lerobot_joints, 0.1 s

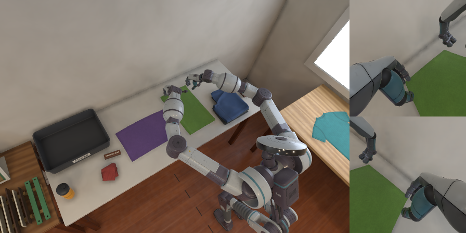R joints 124 26 -82 67 63 -62 36, 1023 -88 88, 4 1 -100, 99 16 4, 34, tips 22 31 153, 30 85 154, 5 85 155. L joints 132 31 -97 68 74 -54 36, 1022 144 90, 4 0 -100, -99 16 -4, 34, tips 22 -30 153, 30 -86 155, 6 -85 154. Torso joints 273. Base. Camera 115 837 1546, 41 -36 -84, -56 -83 8
{"right_j1.pos": 124.1, "right_j2.pos": 26.0, "right_j3.pos": -82.0, "right_j4.pos": 67.2, "right_j5.pos": 63.2, "right_j6.pos": -62.1, "right_j7.pos": 35.8, "right_grip.pos": 28, "right_thumb_x.pos": 21.7, "right_thumb_y.pos": 30.9, "right_thumb_z.pos": 153.5, "right_index_x.pos": 29.9, "right_index_y.pos": 84.9, "right_index_z.pos": 154.4, "right_middle_x.pos": 5.4, "right_middle_y.pos": 85.4, "right_middle_z.pos": 154.8, "left_j1.pos": 132.3, "left_j2.pos": 30.6, "left_j3.pos": -97.3, "left_j4.pos": 68.4, "left_j5.pos": 74.2, "left_j6.pos": -54.0, "left_j7.pos": 35.5, "left_grip.pos": 29, "left_thumb_x.pos": 21.6, "left_thumb_y.pos": -30.5, "left_thumb_z.pos": 152.7, "left_index_x.pos": 30.0, "left_index_y.pos": -85.6, "left_index_z.pos": 155.0, "left_middle_x.pos": 5.7, "left_middle_y.pos": -85.1, "left_middle_z.pos": 154.5, "t1.pos": 273.0, "forward.pos": 0.0, "left.pos": 0.0, "turn_left.pos": 0.0}

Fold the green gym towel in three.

{"right_j1.pos": 123.2, "right_j2.pos": 23.6, "right_j3.pos": -82.1, "right_j4.pos": 61.9, "right_j5.pos": 63.5, "right_j6.pos": -60.3, "right_j7.pos": 33.7, "right_grip.pos": 28, "right_thumb_x.pos": 21.5, "right_thumb_y.pos": 31.0, "right_thumb_z.pos": 153.5, "right_index_x.pos": 29.9, "right_index_y.pos": 84.9, "right_index_z.pos": 154.4, "right_middle_x.pos": 5.5, "right_middle_y.pos": 86.2, "right_middle_z.pos": 154.5, "left_j1.pos": 130.8, "left_j2.pos": 28.2, "left_j3.pos": -97.0, "left_j4.pos": 63.5, "left_j5.pos": 74.8, "left_j6.pos": -52.7, "left_j7.pos": 33.5, "left_grip.pos": 29, "left_thumb_x.pos": 21.7, "left_thumb_y.pos": -30.5, "left_thumb_z.pos": 152.8, "left_index_x.pos": 29.9, "left_index_y.pos": -86.0, "left_index_z.pos": 154.9, "left_middle_x.pos": 5.7, "left_middle_y.pos": -85.2, "left_middle_z.pos": 154.5, "t1.pos": 273.6, "forward.pos": -0.1, "left.pos": 0.1, "turn_left.pos": 0.0}
